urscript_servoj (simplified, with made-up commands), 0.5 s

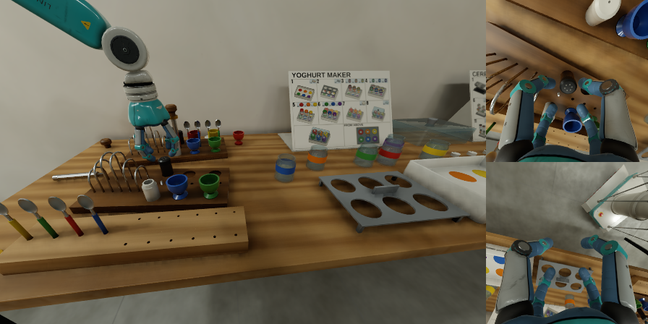R joints 99 79 -100 122 99 -69 -32, 389 -299 191, 1 1 -100, -2 100 1, 59, tips 0 -36 123, 36 0 123, 0 36 123, -36 0 123. L joints 95 78 -118 109 -85 51 52, 425 386 94, 4 0 -100, 99 16 4, 49, tips 0 32 123, 31 0 123, 0 -31 123, -32 0 123. Torso joints 447. Base. Head 24 30. Camera 159 37 284, 79 35 -50, 41 -91 0
right: servoj([1.7207, 1.3763, -1.7487, 2.1349, 1.7361, -1.2121, -0.5602])
right: rq_move(136)
right: set_thumb([0.000, -0.036, 0.123])
right: set_index([0.036, 0.000, 0.123])
right: set_middle([0.000, 0.036, 0.123])
right: set_ring([-0.036, 0.000, 0.123])
left: servoj([1.6570, 1.3539, -2.0670, 1.8947, -1.4756, 0.8944, 0.9162])
left: rq_move(155)
left: set_thumb([0.000, 0.032, 0.123])
left: set_index([0.031, 0.000, 0.123])
left: set_middle([0.000, -0.031, 0.123])
left: set_ring([-0.032, 0.000, 0.123])
set_torso([0.447])
set_base([0.000, 0.000, 0.0000])
set_head([0.4179, 0.5249])

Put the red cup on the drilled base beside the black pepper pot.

right: rq_move(135)
right: set_thumb([0.000, -0.037, 0.123])
right: set_index([0.037, 0.000, 0.123])
right: set_middle([0.000, 0.037, 0.123])
right: set_ring([-0.037, 0.000, 0.123])
left: servoj([1.8173, 1.4253, -2.0006, 2.1555, -1.4535, 1.0621, 0.8775])
left: set_thumb([0.000, 0.031, 0.122])
left: set_middle([0.000, -0.031, 0.122])
set_base([0.000, 0.000, -0.0001])
set_head([0.4164, 0.5246])
